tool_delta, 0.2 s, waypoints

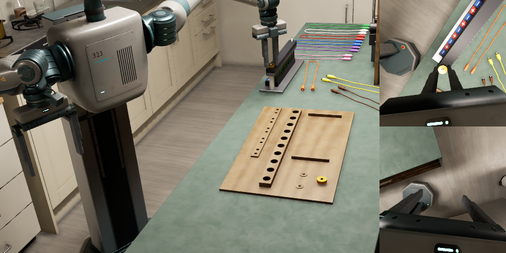R -429 692 1204, 0 100 0, -79 0 -62, 128. L 235 834 2056, 0 100 0, 94 0 33, 29. Base. Camera 960, -5 47 88, 99 11 0

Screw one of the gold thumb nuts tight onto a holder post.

R500500500 L502500501501501577471 B500500500
